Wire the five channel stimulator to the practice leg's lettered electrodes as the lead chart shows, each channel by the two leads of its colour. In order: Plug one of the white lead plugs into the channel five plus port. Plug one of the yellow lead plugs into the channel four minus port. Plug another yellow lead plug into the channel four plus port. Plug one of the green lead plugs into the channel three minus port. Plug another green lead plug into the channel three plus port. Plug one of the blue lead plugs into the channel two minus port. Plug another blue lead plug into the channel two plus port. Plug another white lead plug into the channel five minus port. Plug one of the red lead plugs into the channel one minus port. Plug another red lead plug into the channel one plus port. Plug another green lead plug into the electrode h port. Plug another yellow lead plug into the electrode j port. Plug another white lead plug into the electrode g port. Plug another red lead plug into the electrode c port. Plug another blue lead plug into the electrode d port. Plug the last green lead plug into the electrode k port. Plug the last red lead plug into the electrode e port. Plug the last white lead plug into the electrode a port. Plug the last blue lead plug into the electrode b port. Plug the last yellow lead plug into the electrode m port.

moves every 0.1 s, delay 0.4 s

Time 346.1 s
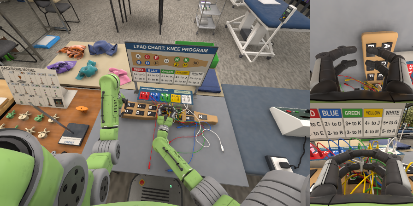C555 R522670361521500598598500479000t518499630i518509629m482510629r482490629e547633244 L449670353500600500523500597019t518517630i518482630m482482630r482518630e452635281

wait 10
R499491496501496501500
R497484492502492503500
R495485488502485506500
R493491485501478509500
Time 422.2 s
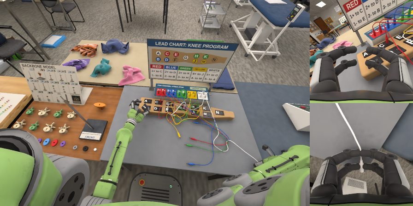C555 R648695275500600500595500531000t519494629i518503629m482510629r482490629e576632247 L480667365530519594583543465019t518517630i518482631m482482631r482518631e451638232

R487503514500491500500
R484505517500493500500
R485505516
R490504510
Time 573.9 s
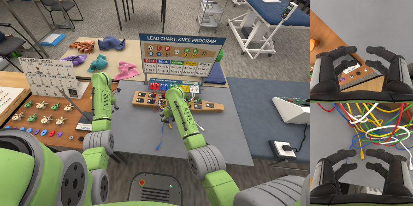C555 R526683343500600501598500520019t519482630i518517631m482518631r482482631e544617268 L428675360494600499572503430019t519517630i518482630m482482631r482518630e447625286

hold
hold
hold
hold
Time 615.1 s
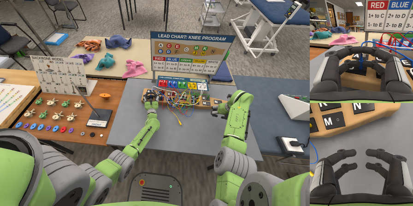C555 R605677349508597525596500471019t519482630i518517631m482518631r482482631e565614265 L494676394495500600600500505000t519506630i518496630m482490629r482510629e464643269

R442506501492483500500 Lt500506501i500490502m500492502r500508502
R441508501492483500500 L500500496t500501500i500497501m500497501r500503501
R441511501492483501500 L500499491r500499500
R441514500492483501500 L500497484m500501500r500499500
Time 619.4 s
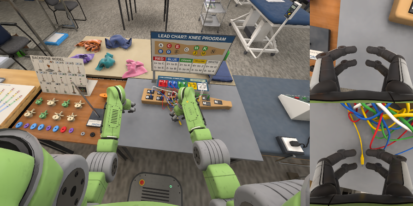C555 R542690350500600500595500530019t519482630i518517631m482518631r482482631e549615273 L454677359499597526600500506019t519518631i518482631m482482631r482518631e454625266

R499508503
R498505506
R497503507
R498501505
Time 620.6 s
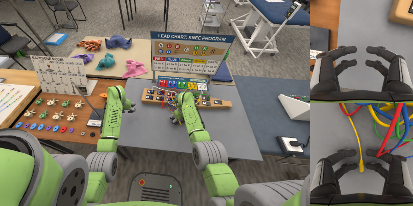C555 R543699349500600500595500530019t519482630i518517630m482517630r482482630e549619274 L454677359499597526600500506019t519518631i518482631m482482631r482518631e454625266

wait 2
Rt500504500i500495500m500496500r500505500
hold
Rt501504500i500495500m500495500
Rt501503500i500495500m500496500r500504500
Rm500496501r500504501
Rt500503501i500496501m500501501r500499501
Rt500503500i500496500
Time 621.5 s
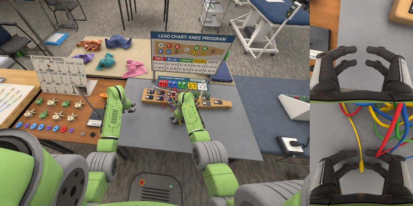C555 R543699349500600500595500530013t518486630i518515630m482515630r482486630e549619274 L454677359499597526600500506019t519518631i518482631m482482631r482518631e454625266

Rt500504500i500495500m500501500
Rt500504500i500495500
Ri500495500
Rt500504500i500495500
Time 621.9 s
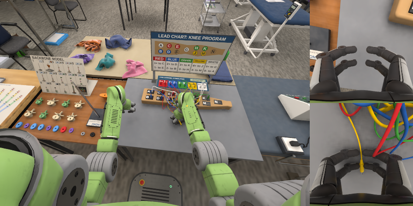C555 R543699349500600500595500530005t519489630i518510630m482512630r482488630e549618274 L454677359499597526600500506019t519518631i518482631m482482631r482518631e454625266

Rt500500499i500499499m500499500r500501500
Rt500507495i500488492m500488494r500512494
Rt500514489i500478483m500478485r500522485
Rt500518486i500473477m500474479r500527479
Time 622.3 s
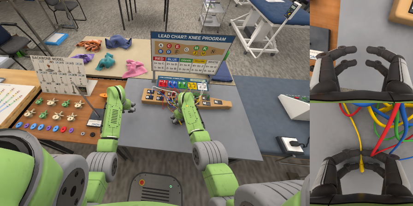C555 R543699349500600501595500530000t519492631i518507631m482513630r482487630e549619274 L454677359499597526600500506019t519518631i518482631m482482631r482518631e454625266

Rm500475481r500526481
Ri500476480
Rt499516488
hold
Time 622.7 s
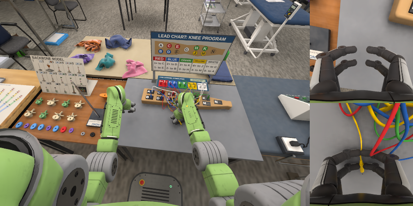C555 R543699349500600500595500530000t519494629i518505629m482510629r482490629e549619274 L454677359499597526600500506019t519518631i518482631m482482631r482518631e454625266

hold
R501497496
R502493493
R505491486i500475479
R507490480
R507488477
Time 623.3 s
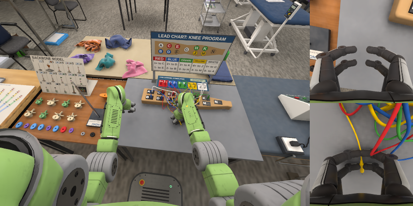C555 R543699349500600500595500530000t518495629i518504629m482510628r482491628e549619274 L454677359499597526600500506019t519518631i518482631m482482631r482518631e454625266

R508484479
R515483488499503500500
R525482500500505499500
R535479512504507495500
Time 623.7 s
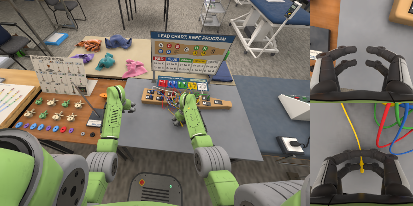C555 R545696343500600500595500530000t518495629i518504629m482510628r482491628e550618267 L454677359499597526600500506019t519518631i518482631m482482631r482518631e454625266

R543475518510508491500
R546474521518508486500e503507485 Le500499500
R546476522525508483500
R542481520530508484500
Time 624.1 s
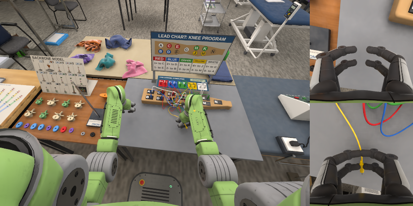C555 R552689339500600501596499527000t518495629i518504629m482510628r482491628e552617262 L454677359499597526600500506019t519518631i518482631m482482631r482518631e454625266

R537483520532507487500
R532486519533506491500
R530488519535505493500
R526490518536504496500
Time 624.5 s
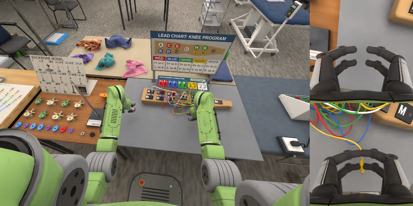C555 R571678348519595523597478513000t518495629i518504629m482510628r482491628e553618256 L454677359499597526600500506019t519518631i518482631m482482631r482518631e454624266

R521491516534502498500e497514480
R512494509522501499500e498508489 L500499499e500498500
R504498502510500500500
R500499500
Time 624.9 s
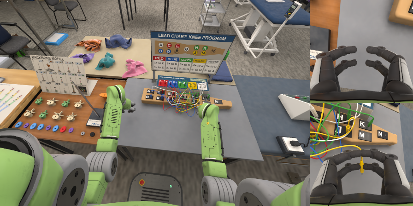C555 R586672358535572560593464489000t518495629i518504629m482510628r482491628e553626244 L454676359499597526600500506019t519518631i518482631m482482631r482518631e454624266

hold
hold
hold
R503498503506499500500
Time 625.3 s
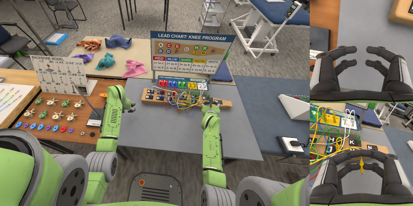C555 R592669363537549579592468476000t518494629i518504629m482510628r482491628e552630239 L454677359499597526600500506019t519518631i518482631m482482631r482518631e454624266

R505497507512498501500
R507497509516498503500
R507497509516497503500e502496505 Le500501500
R507497507513497502500
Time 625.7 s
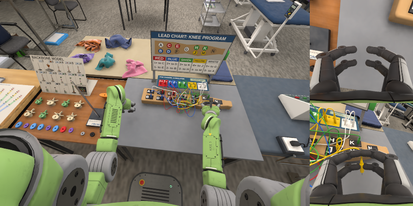C555 R592669364537548580592469476000t518494629i518504629m482510628r482491628e552630239 L454676359499597526600500506019t519518631i518482631m482482631r482518631e454624266

R503497503507498501500
R500499499503499501500
hold
R500499499
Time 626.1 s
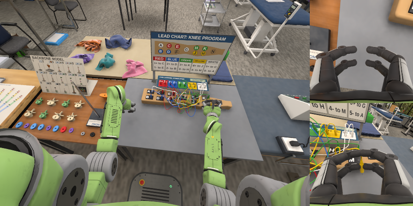C555 R595668368533531589594477474000t518494629i518504629m482510628r482491628e552633240 L454678359499597526600500506019t519518631i518482631m482482631r482518631e454625266

hold
hold
hold
R502496501504500500500
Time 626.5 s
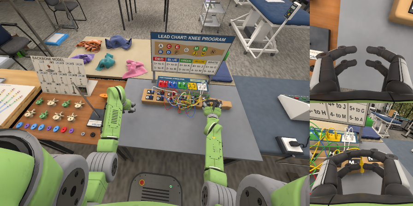C555 R595668369532527591594479474000t518494629i518504629m482510628r482491628e553629241 L454678359499597526600500506019t519518631i518482631m482482631r482518631e454625266

R503493503508499499500
R504494504512497499500
R504497505515495500500
R505498508516490503500
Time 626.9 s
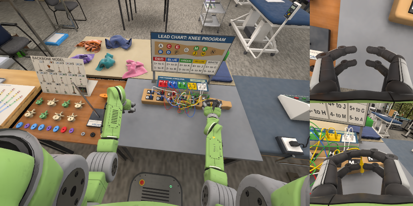C555 R595668369531527591594479474000t518494629i518504629m482510628r482491628e553628241 L454678359499597526600500506019t519518631i518482631m482482631r482518631e454625266

R507500511515484506500
R506504513511480508500
R504508513504480509500e526502531
R503510512499484508500e521504523 Le500498500
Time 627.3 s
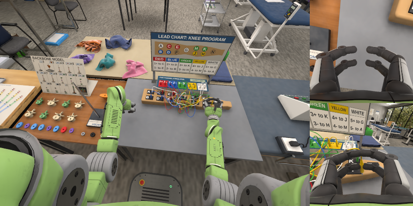C555 R597665371527510596596484475000t518494629i518504629m482510628r482491628e554627245 L454678359499597526600500506019t519518631i518482631m482482631r482518631e454625266

R501510509498491505500
R500506506499496502500
R499503502
hold
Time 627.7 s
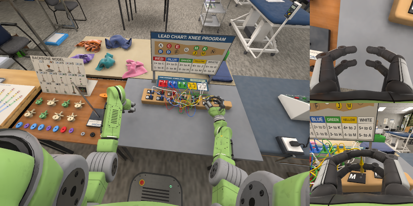C555 R598666377500499600600497500000t518494630i518504629m482510628r482491628e563625257 L454677359499597526600500506019t519518631i518482631m482482631r482518631e453624266

hold
hold
hold
R499500500
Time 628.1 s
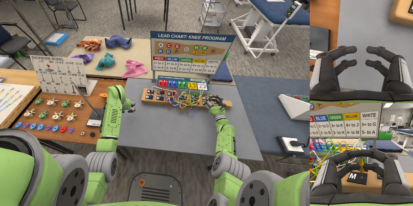C555 R598669379494500600600500506000t518494630i518504629m482510628r482491628e567626262 L454677359499597526600500506019t519518631i518482631m482482631r482518631e454623266

R498502501
R498503501
R499504500
R499504499
R500502499
R500502499
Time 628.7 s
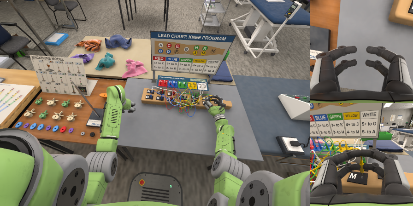C555 R598670380494500600600500506000t518494630i518504629m482510628r482491628e567626263 L454677359499597526600500506019t519518631i518482631m482482631r482518631e454623266

R500502499
R499501499
R499500499
R500501499
